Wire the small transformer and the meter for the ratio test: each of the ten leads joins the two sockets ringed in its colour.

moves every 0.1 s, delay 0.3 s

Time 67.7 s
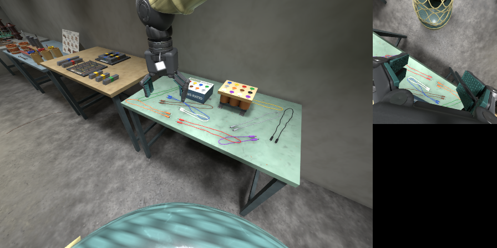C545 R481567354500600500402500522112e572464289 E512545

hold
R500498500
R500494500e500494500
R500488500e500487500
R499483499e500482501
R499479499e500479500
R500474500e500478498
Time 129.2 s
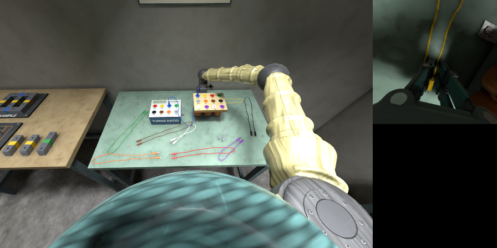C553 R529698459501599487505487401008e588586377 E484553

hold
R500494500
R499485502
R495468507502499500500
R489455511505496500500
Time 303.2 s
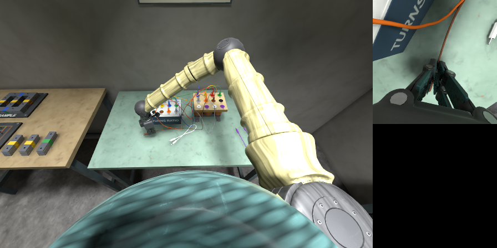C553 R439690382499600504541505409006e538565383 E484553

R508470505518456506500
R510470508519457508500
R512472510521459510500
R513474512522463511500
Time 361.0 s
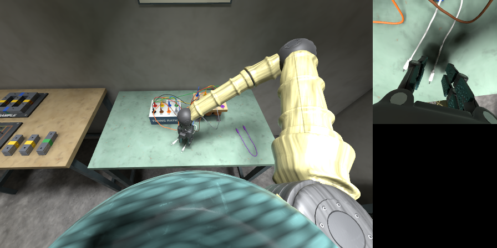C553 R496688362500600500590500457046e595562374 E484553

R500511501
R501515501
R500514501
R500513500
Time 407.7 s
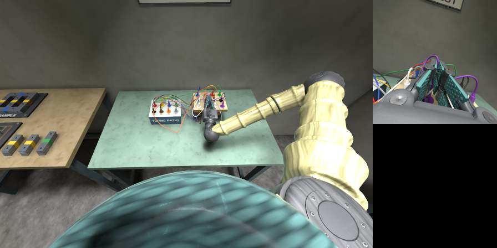C552 R531648410499482598600505502005e626583358 E484553

R500509500499500500500
R500510500498500500500
R500511500497500500500
R500511500496500500500
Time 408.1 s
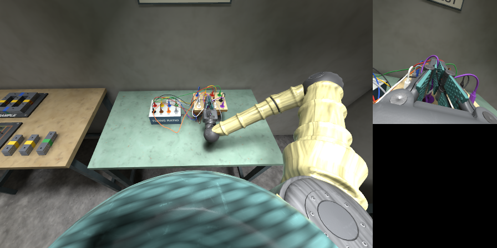C552 R531649411499481598600505502005e625584358 E484553

hold
hold
R499510499
hold
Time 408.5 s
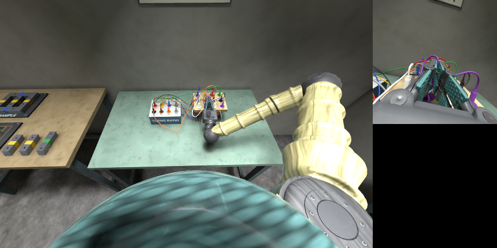C552 R531650411500483599600505501005e625584359 E484553

hold
R499505499499499499500
R500500499501499500500
R500499499501500500500
hold
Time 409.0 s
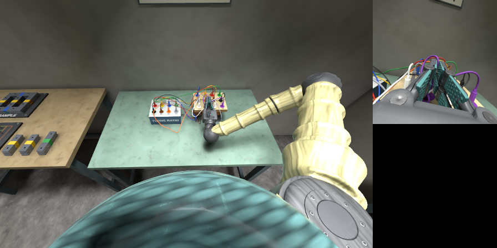C552 R531650411500483599600505501005e625584359 E484553

hold
R499499500500500500512
hold
hold
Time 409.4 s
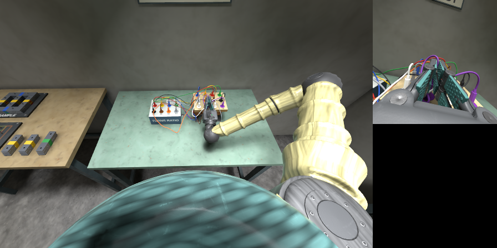C553 R531650410499482598600505502005e625584358 E484553

hold
R500500495
R500500488
R500499475500500500535
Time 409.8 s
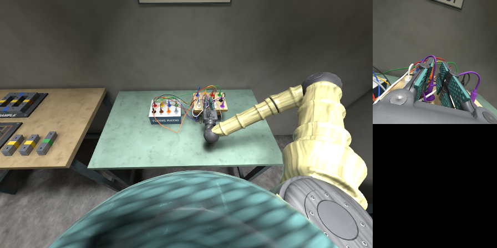C553 R531650410499482598600505502018e625584358 E484553

R500497459
R500500453496499499540e511511490
R500508456489497498540e516508486
R500517462485497497540
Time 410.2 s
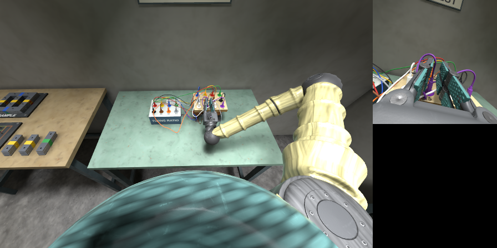C553 R531650405499482598600505502022e626585357 E484553

R500523468485500497538
R500522476488502497500
R499515484493502498500
R500507491496501499500
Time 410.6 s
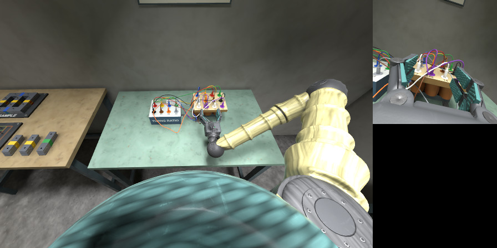C552 R531655384496499600600502504109e630589353 E484553

R500503497
hold
hold
hold
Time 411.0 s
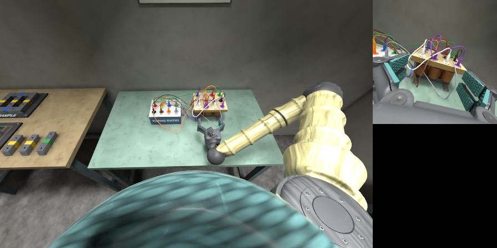C553 R532660378498509600600500502112e629592353 E484553

hold
hold
hold
hold
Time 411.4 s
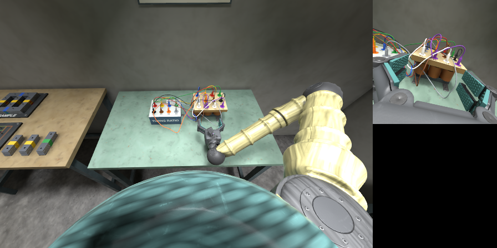C553 R532661378498509600600500502112e629592354 E484553

hold
hold
hold
hold
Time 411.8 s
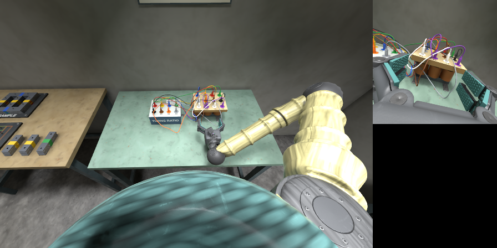C553 R532661378498509600600500502112e629592353 E484553

hold
hold
hold
hold
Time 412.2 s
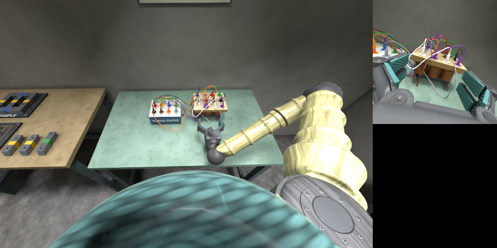C553 R532661378498509600600500502112e629592354 E484553

done
